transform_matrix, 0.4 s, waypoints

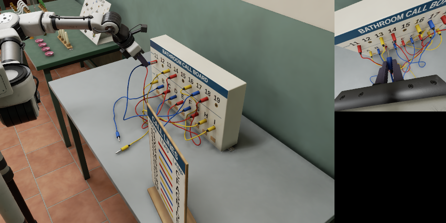R 751 132 291, 52 -6 -85, -12 -99 0, 14. Base. Camera 205 -852 885, 44 66 -60, 83 -56 -2
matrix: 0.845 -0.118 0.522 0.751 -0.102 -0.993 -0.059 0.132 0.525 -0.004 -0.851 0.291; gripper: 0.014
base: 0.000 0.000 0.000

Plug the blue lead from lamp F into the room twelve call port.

matrix: 0.852 -0.022 0.523 0.798 -0.022 -1.000 -0.006 0.195 0.523 -0.006 -0.852 0.230; gripper: 0.000
